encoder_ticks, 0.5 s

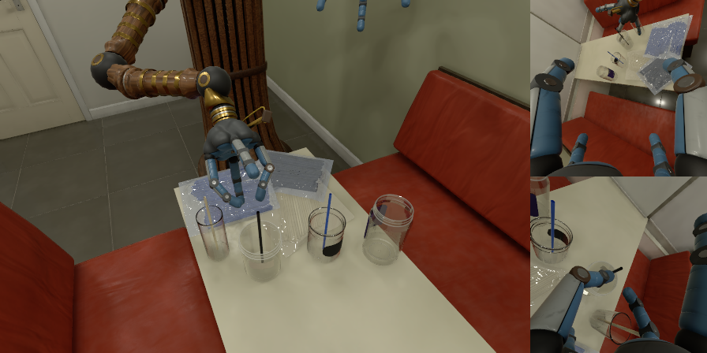R joints 49 63 -81 93 23 -61 141, 949 -304 968, 81 -6 -58, -8 -100 0, 30, tips 0 -24 179, 145 0 158, 0 25 179, -146 0 158. L joints 58 75 -57 132 -105 84 -66, 654 166 1232, 59 -43 -69, -64 -77 -6, 195, tips 0 110 179, 110 0 179, 0 -110 179, -110 0 179. Torso joints 309. Camera 1419 -443 1461, -70 27 -67, 40 91 -5
2605,2762,1128,3101,2305,1357,3657,30,0,-24,179,145,0,158,0,25,179,-146,0,158,2712,2898,1394,3545,852,3005,1295,195,0,110,179,110,0,179,0,-110,179,-110,0,179,309

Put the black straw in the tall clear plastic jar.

2552,2769,1139,3007,2303,1409,3652,30,0,-25,180,146,0,157,0,24,179,-146,0,157,2713,2898,1394,3547,852,3005,1295,195,0,110,179,110,0,179,0,-110,179,-110,0,179,310
